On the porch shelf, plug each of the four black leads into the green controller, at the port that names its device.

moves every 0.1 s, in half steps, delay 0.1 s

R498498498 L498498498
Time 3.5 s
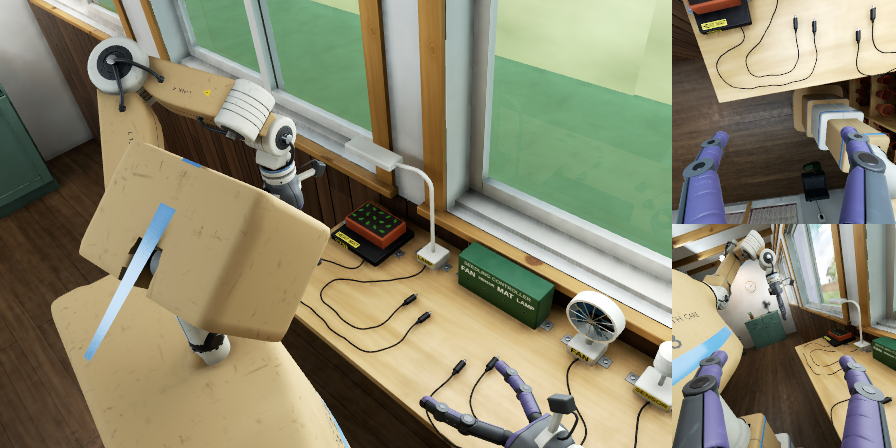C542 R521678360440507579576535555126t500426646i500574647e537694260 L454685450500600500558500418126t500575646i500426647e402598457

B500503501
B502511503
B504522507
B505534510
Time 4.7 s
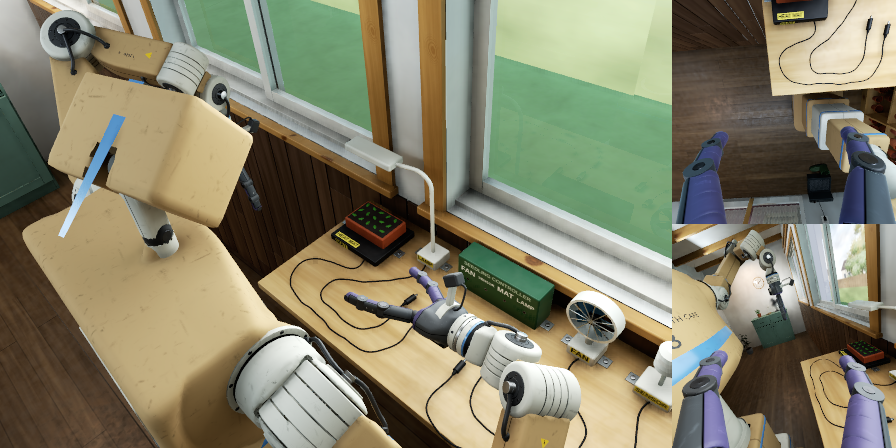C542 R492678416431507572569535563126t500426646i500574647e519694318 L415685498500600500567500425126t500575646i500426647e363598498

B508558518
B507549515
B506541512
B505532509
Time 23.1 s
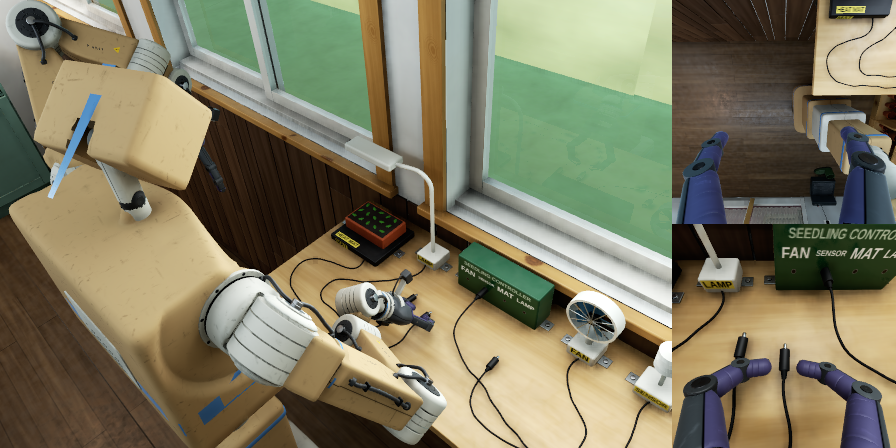C542 R513761459554572543563499422025t500479630i500521631e498711372 L394692518500600500571500429126t500575646i500426647e345596509

R506524499
R502512498
R498504498
hold
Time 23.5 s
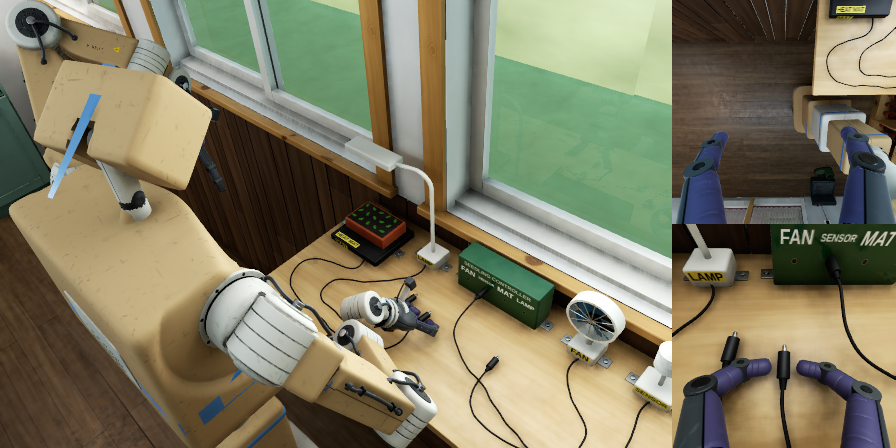C542 R515766460555571544563500422025t500479630i500521631e496712372 L394692518500600500571500429126t500575646i500426647e345596509

hold
R500500496t500506500i500495500
hold
R500502496i500495500
Rt500503500i500495500
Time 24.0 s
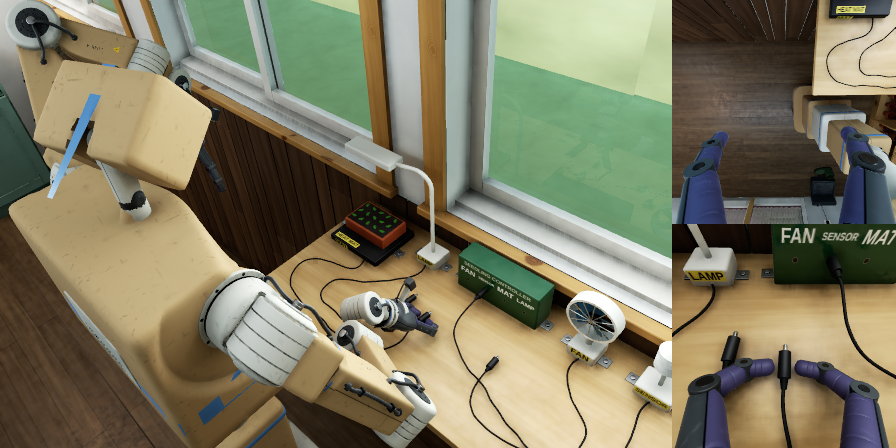C542 R514766460555571544563500422016t500484630i500517631e496712372 L394692518500600500571500429126t500575646i500426647e345596509

Ri500495500
Rt500502500i500495500
Rt500498500i500499500
Rt500504497i500491495
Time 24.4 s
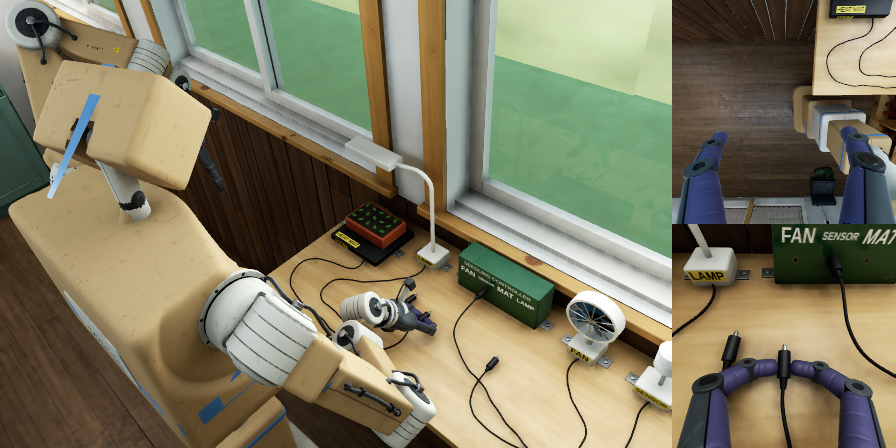C542 R514766460555571544563500422011t500486630i500513631e496712372 L394692518500600500571500429126t500575646i500426647e345596509

Rt500510494i500483489
Rt500515491i500478484
Ri500479486
R500498496t500515491i500478485
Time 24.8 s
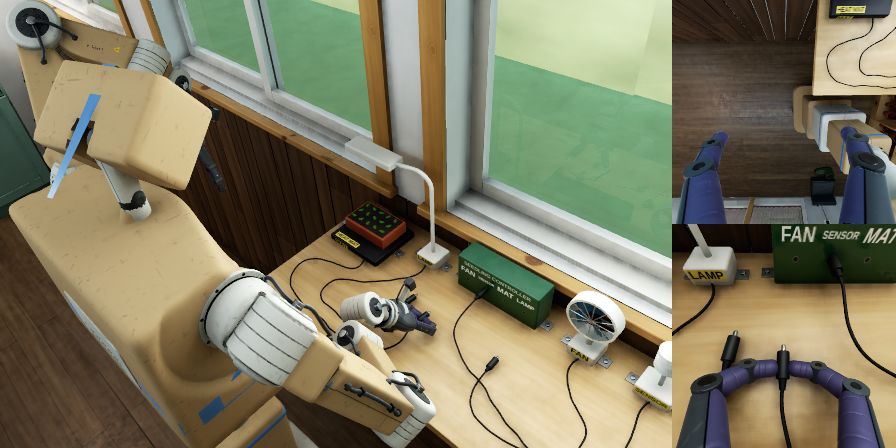C542 R514766460555571544563500422009t500486629i500512629e496712372 L394692519500600500571500429126t500575646i500426647e345596509

Ri500477485
hold
R502498498i500477484
hold
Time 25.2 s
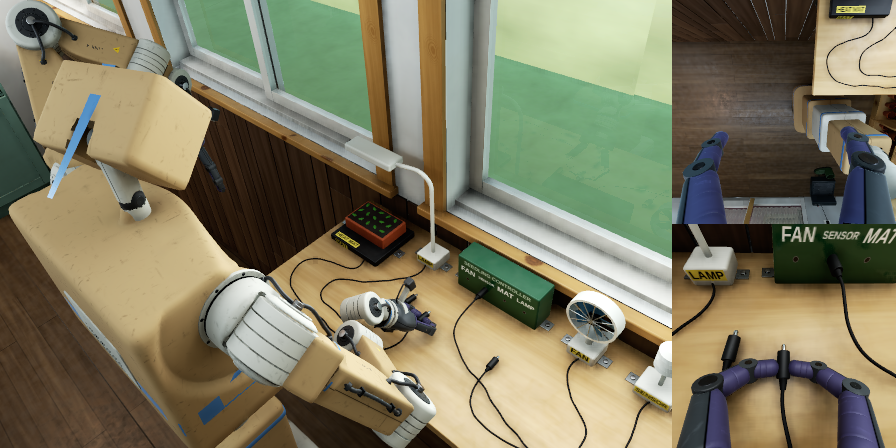C542 R514766460555571544563500422008t500487629i500512630e496712372 L394692518500600500571500429126t500575646i500426647e345596509

hold
R502480500
R508462501
R524450495504500503500t500513492i500479486
R542450485507498507500t500510494i500484490e508500451
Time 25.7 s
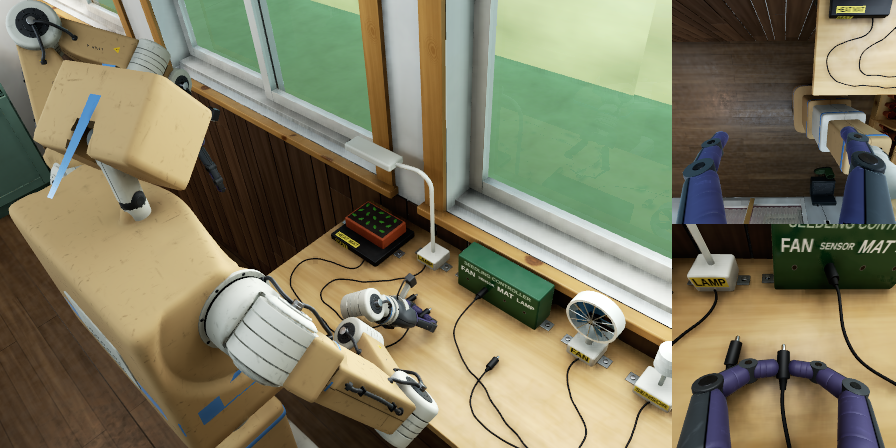C542 R516761460555571544563500422008t500487629i500512630e498711370 L394692519500600500571500429126t500575646i500426647e345596509

R563464470511496511500t500506497i500489494e488512423
R579480456516494512500t500508496i500487493e464520418
R588492447518494514500t500510495i500485491e461516430
R590496446518494514500t500508495i500487492e474508453
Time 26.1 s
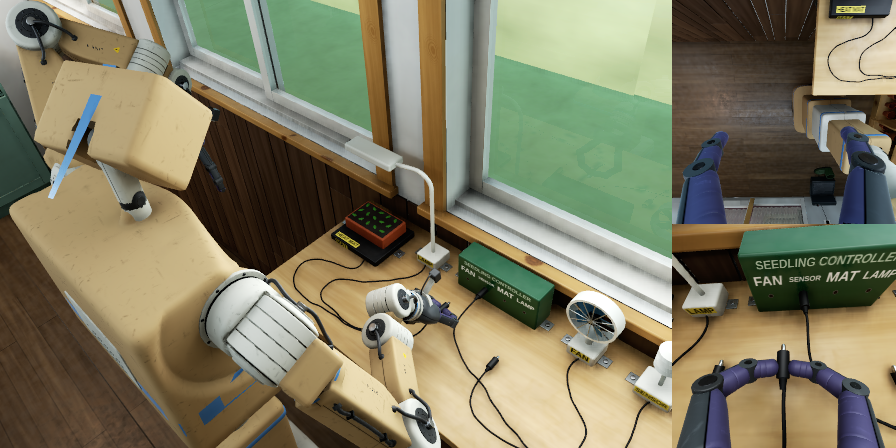C542 R530755454548571552564512424008t500487629i500512630e493714355 L394692518500600500571500429126t500575646i500426647e344596509

R576500462514494512500t500509494i500484490e496500482
R564504482509496511500t500506496i500489493
R553506503t500506497i500489494
R541510519
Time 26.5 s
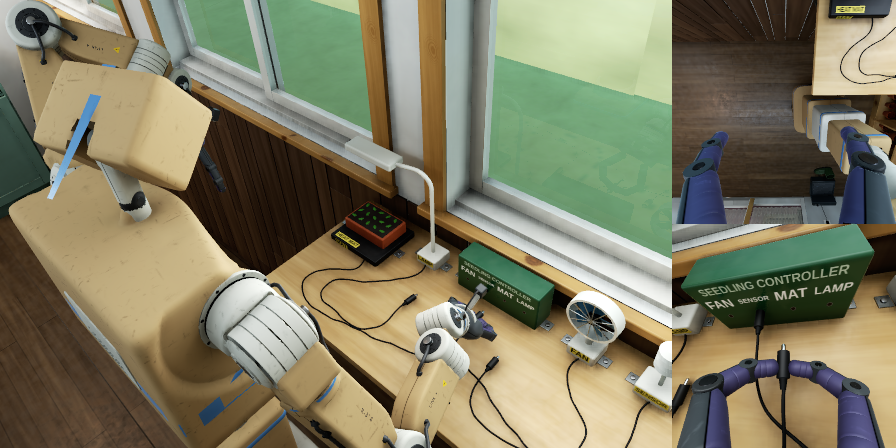C542 R545756449540570559565524428008t500487629i500512630e495713354 L394692518500600500571500429126t500575646i500426647e345596509

R527506521t500508496i500487492
R516500514t500510494i500484490
R509496507i500485491
R502498504502500500500t500506497i500489494
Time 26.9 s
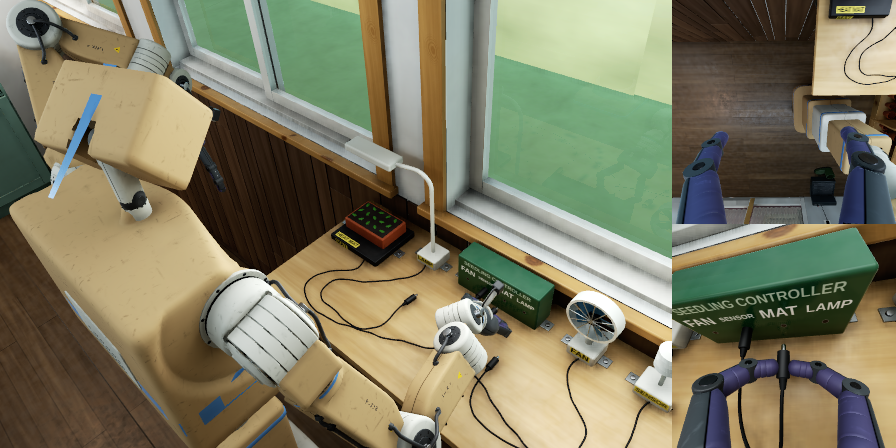C542 R551758453540570559565524428008t500487629i500512630e496712359 L394692518500600500571500429126t500575646i500426647e345596509

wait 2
R500496498
hold
R500496500
R505496505
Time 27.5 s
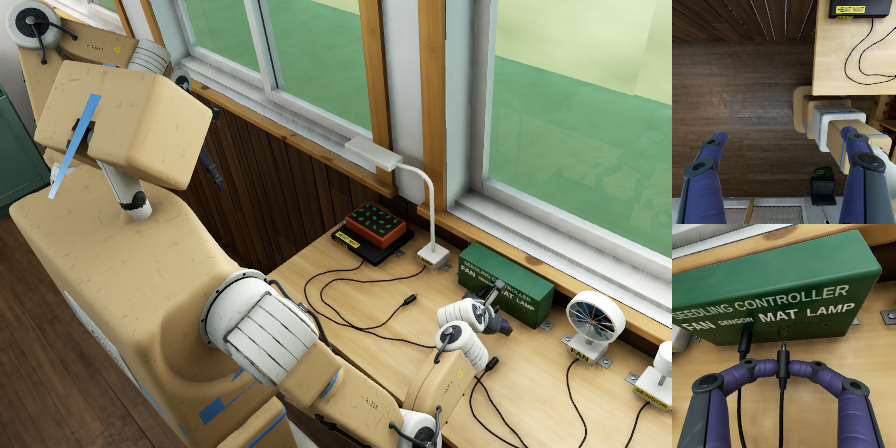C542 R551757453540570560565524428009t500487629i500512630e497712359 L394692518500600500571500429126t500575646i500426647e345596509

R511496511
R514496512498498500500
R511496511
R509496507500500500500
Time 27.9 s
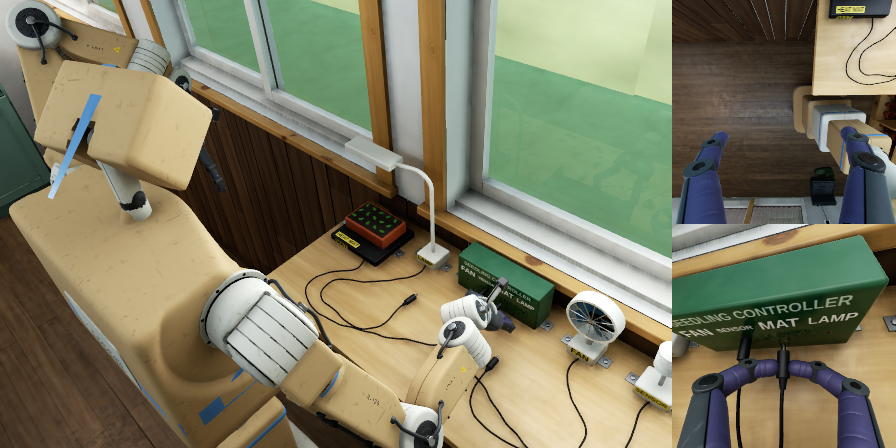C542 R553757456539570560566524428009t500487629i500512630e498711363 L394692518500600500571500429126t500575646i500426647e345596509

R507496505
R506496503
R504498501
R502496502t500507496i500488493
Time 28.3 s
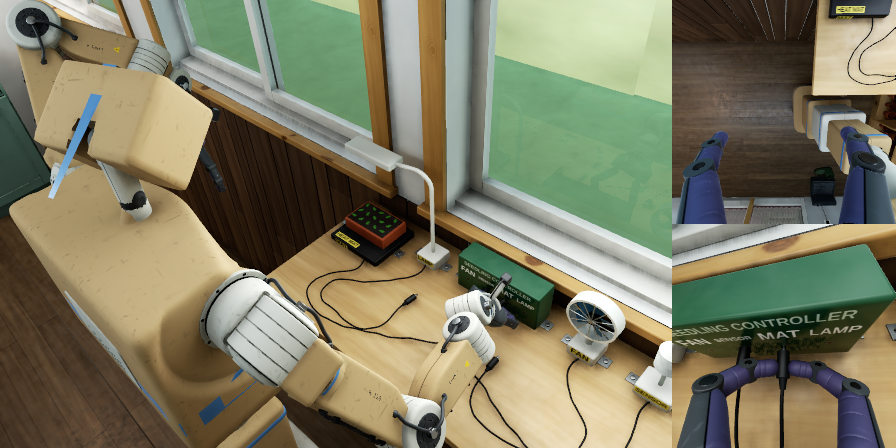C542 R555757457539570559565524428009t500487629i500512630e499711364 L394692518500600500571500429126t500575646i500426647e344596509

Rt500509495i500485491
Rt500510494i500483489
Rt500512493i500481487
Rt500514491i500478484
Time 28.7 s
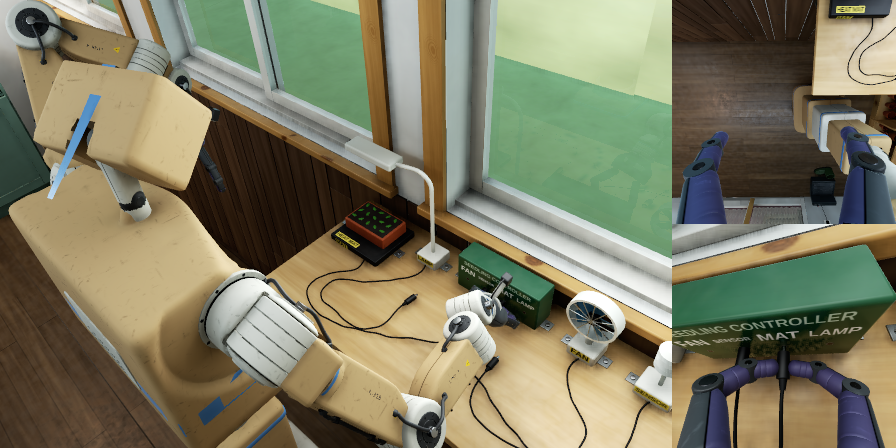C542 R555757457539570559565524428008t500487629i500512630e499711364 L394692518500600500571500429126t500575646i500426647e345596509

R502496502t500515490i500477483
R504496503
R505496505
R507496507
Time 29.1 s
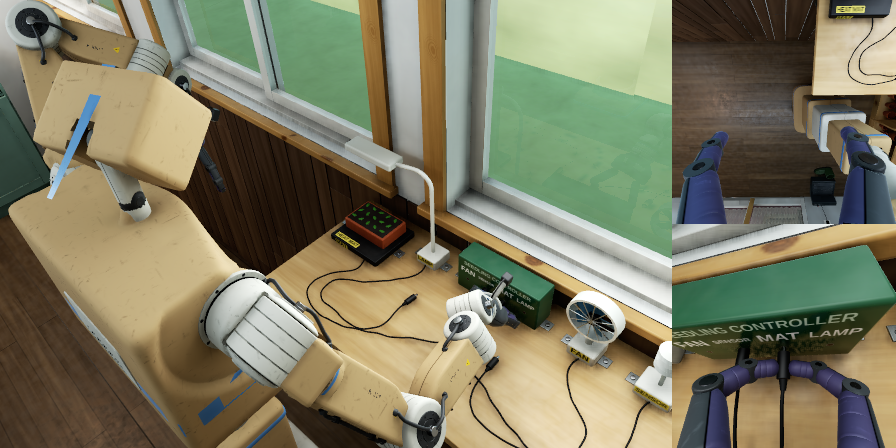C542 R555757457539570559565524428008t500487629i500512630e499711365 L394692518500600500571500429126t500575646i500426647e345596509

R509496509
R509494509
R511494511
R514494512
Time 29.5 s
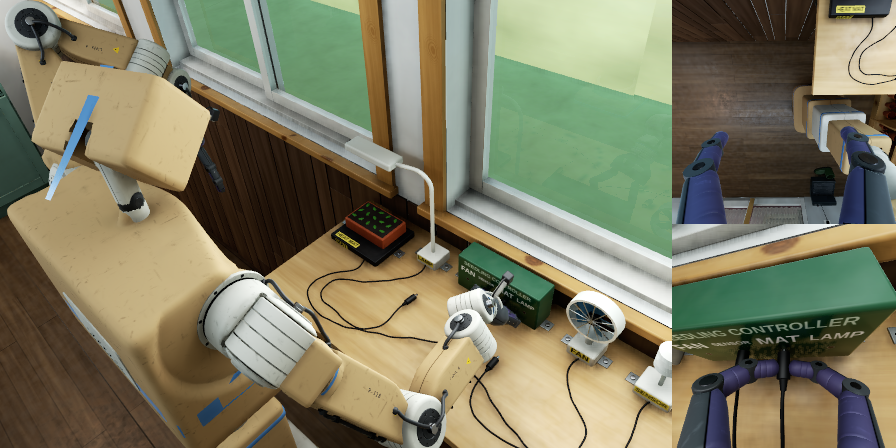C542 R556757458539570559566524428009t500487629i500512630e500710366 L394692518500600500571500429126t500575646i500426647e345596509

hold
hold
hold
R500494500
R496496497
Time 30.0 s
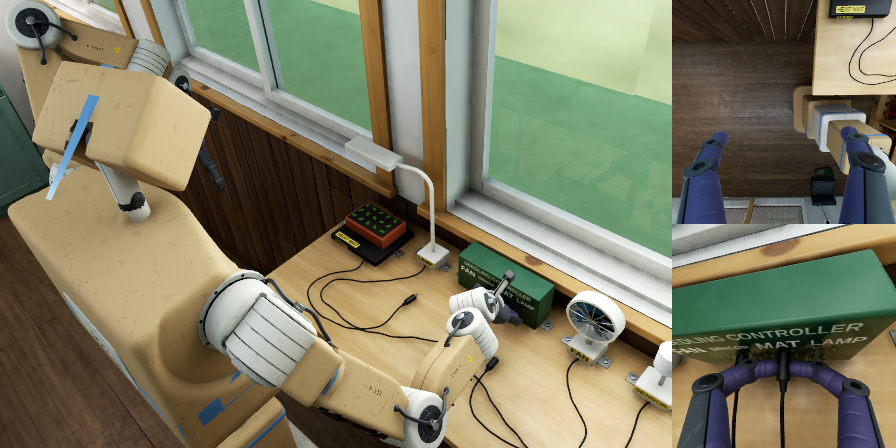C542 R557758459539570559565524428009t500487629i500512630e500710367 L394692518500600500571500429126t500575646i500426647e345596509

R495496495
hold
Rt500511493i500481488
Ri500481487
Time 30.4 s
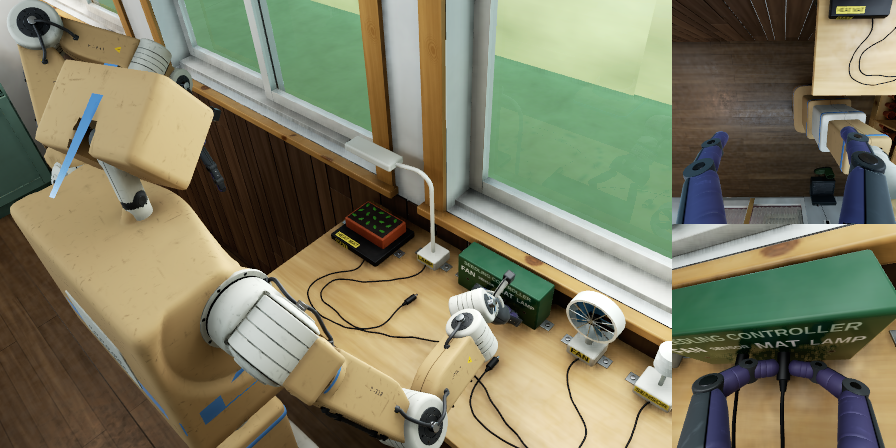C542 R557757459540570560565524428008t500487629i500512630e499711366 L395692518500600500571500429126t500575646i500426647e344596509

Rt500513491i500478485
Rt500515490i500477483
Rt500511493i500482488
R496498497t500504498i500493497
Rt500499500i500501500
Rt500497500i500503500
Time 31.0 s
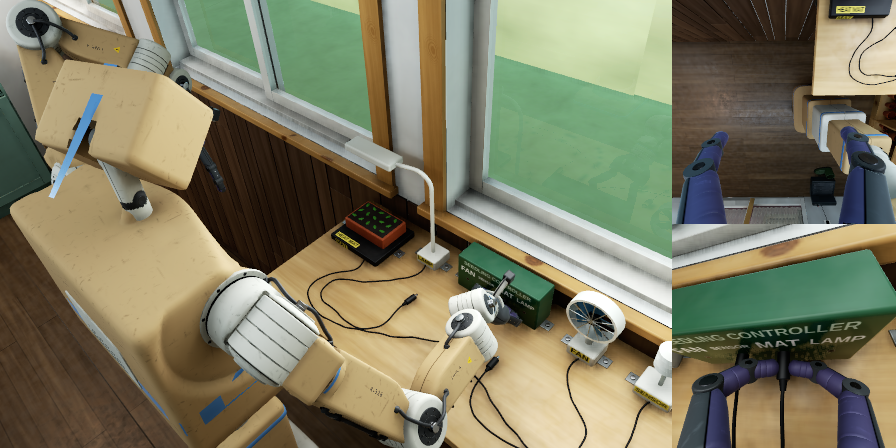C542 R557757458540570560565524428009t500487629i500512631e499711366 L394692518500600500571500429126t500575646i500426647e344596509

Rt500495500i500505500
Rt500494500i500506499
Rt500497500i500504500
hold
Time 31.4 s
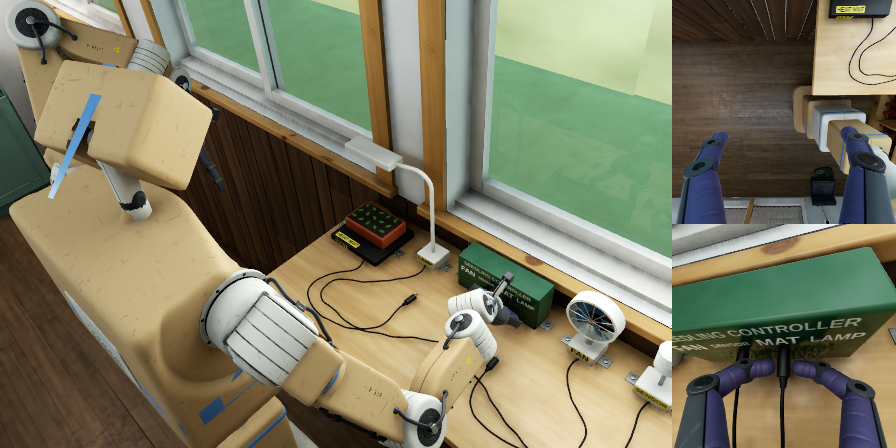C542 R556758458539570559565524428020t500481630i500517630e499711366 L394692518500600500571500429126t500575646i500426647e344596509

hold
hold
hold
R495478489t500498500i500502500e509496489
R489462475e505498477
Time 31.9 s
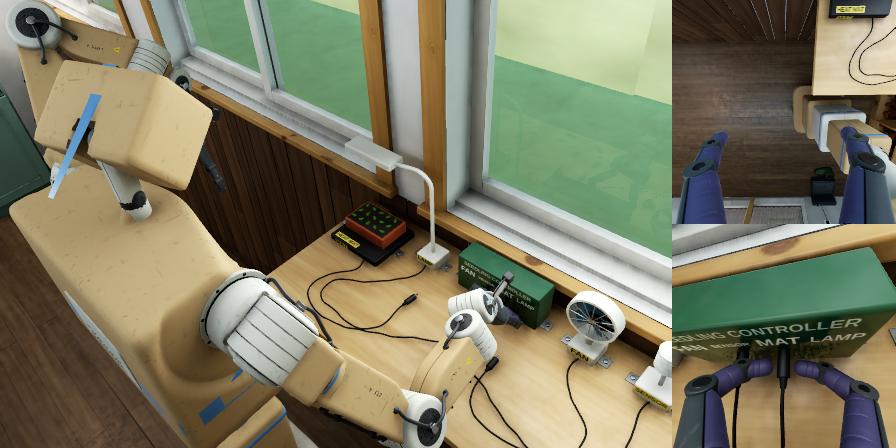C542 R556756458540570560565524428022t500480630i500519631e500710365 L394692518500600500571500429126t500575646i500426647e344596509

R480464450494498497500e484510466
R469474427489496493500
R461492410485494492500
R458508404483494490500
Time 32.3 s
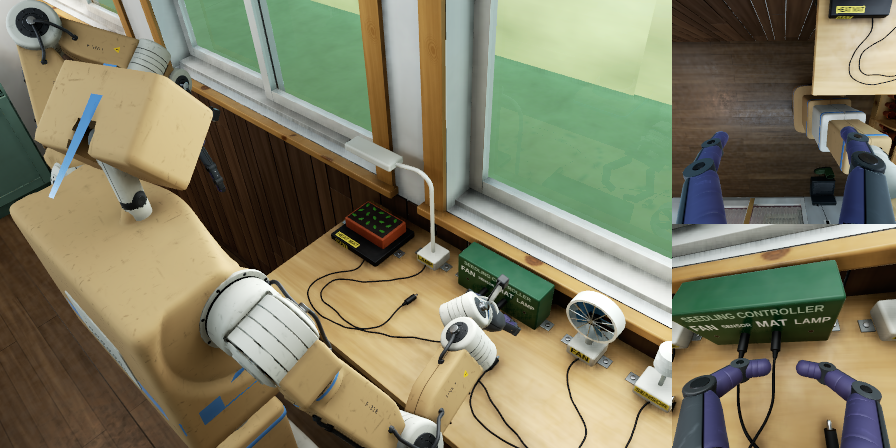C542 R550751444541572556568517429025t500479630i500520631e496712353 L394692518500600500571500429126t500575646i500426647e344596509

R458516403481494490500
R461514410481494490500
R469510429485494492500
R477508448489496495500
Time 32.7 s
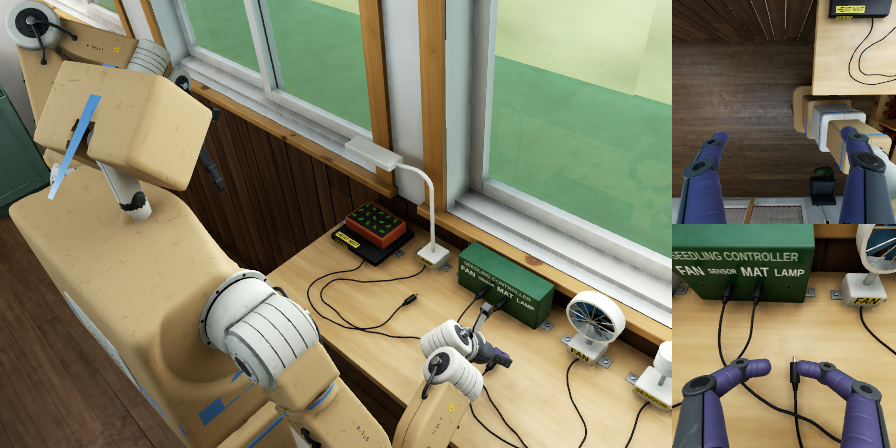C542 R543754426544575549572503430025t500479630i500520631e490711338 L394692518500600500571500429126t500575646i500426647e345596509

R486504469494498497500e499490472
R492502483e502492484
hold
R498498496
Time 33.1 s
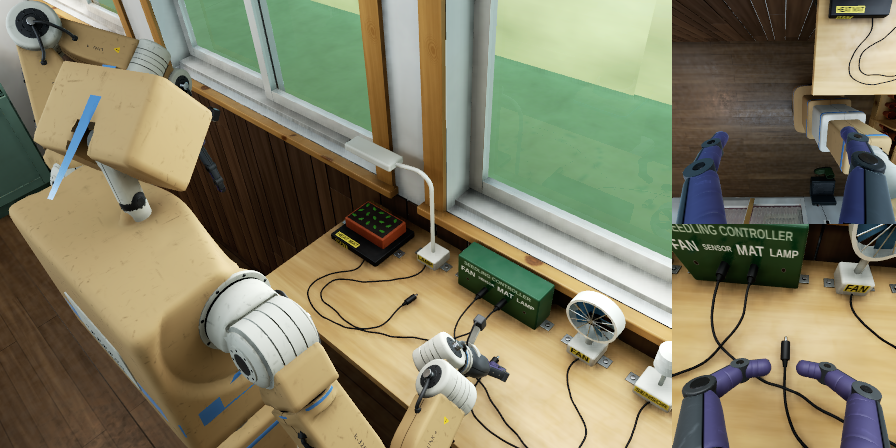C542 R541755422545576547572500431025t500479630i500520631e490709333 L395692518500600500571500429126t500575646i500426647e345596509

hold
hold
R509510509504500498500
R518522518505498493500
R521534522507500493500
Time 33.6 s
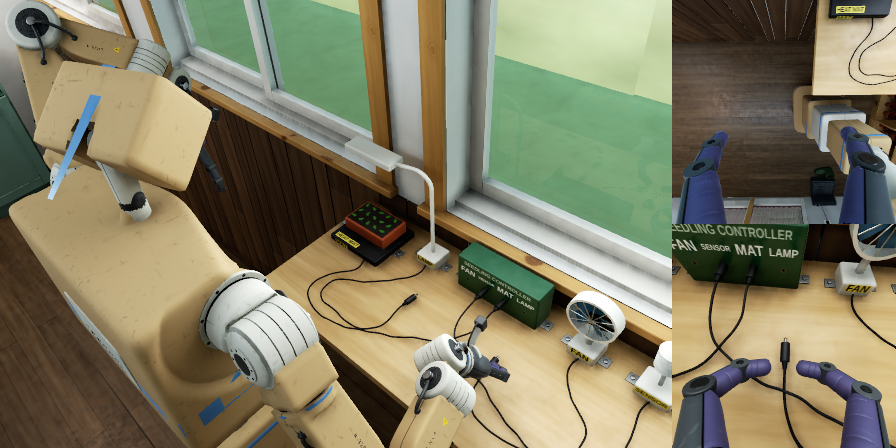C542 R543758424546575548573500431025t500479630i500520631e489710334 L394692518500600500571500429126t500575646i500426647e345596509

R518538518507500493500
R511532511
R504522503
R500514500
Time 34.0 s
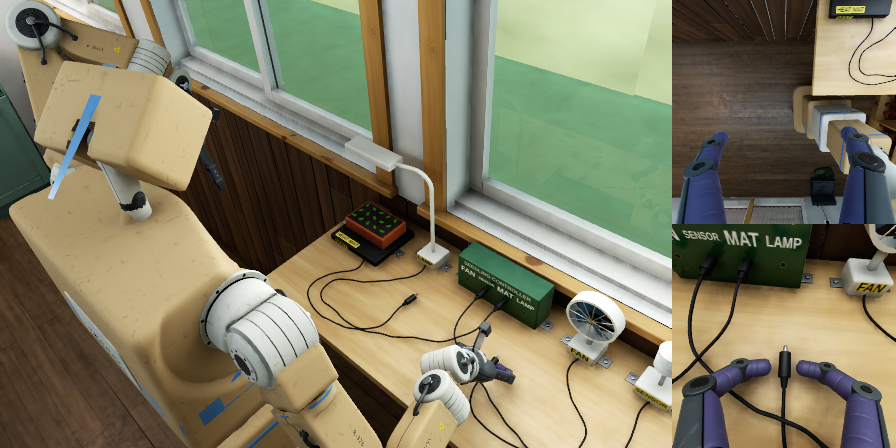C542 R546765426548572551573500432025t500479630i500520631e487712337 L394692518500600500571500429126t500575646i500426647e345596509

R500506498
R500500500
hold
hold
R498498498
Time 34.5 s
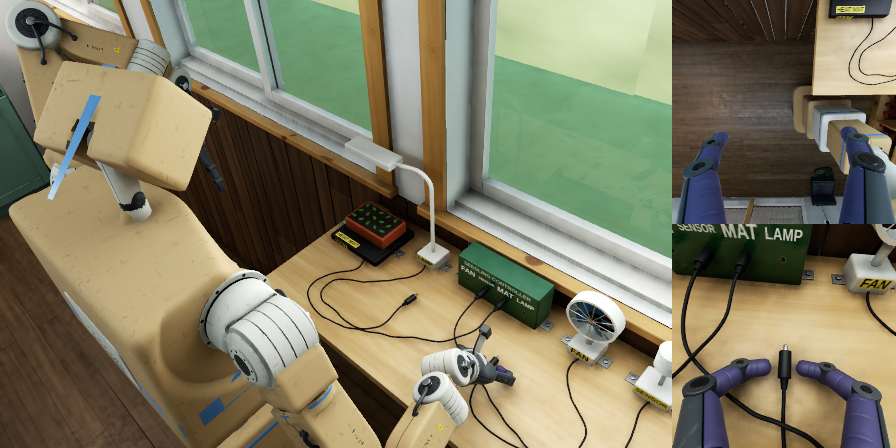C542 R546766427548572551573500431025t500479629i500520630e487712337 L394692518500600500571500429126t500575646i500426647e345596509

Rt500506500i500495500
R498500498
Ri500495500
Rt500503500i500495500
hold
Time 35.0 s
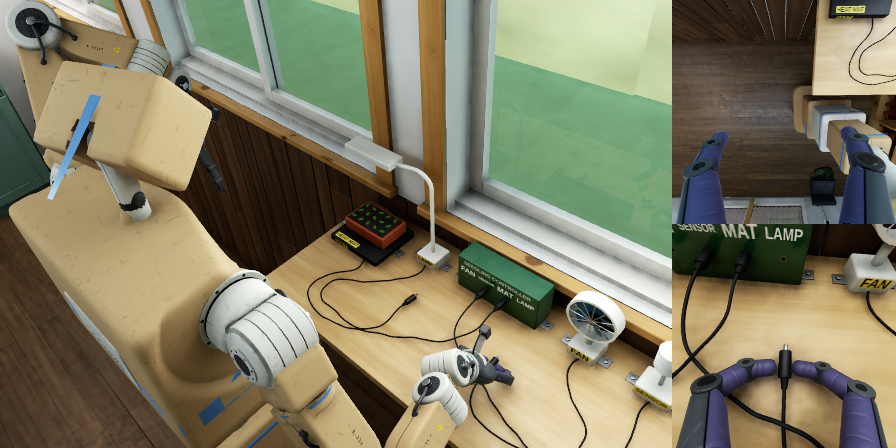C542 R546766427548572551573500431013t500485629i500515630e487713337 L394692518500600500571500429126t500575646i500426647e345596509

Rt500502501i500495501
Rt500500499i500497498
Rt500506496i500488493
Rt500512492i500480486
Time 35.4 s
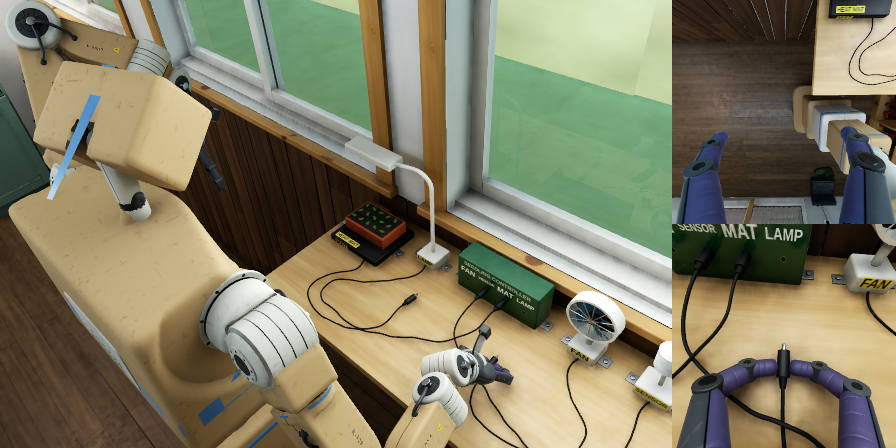C542 R546766427548572551573500431009t500486629i500512629e487713337 L394692518500600500571500429126t500575646i500426647e345596509

Rt500513492
Rt500509495i500486492
Rt500505498i500491496
R500496498
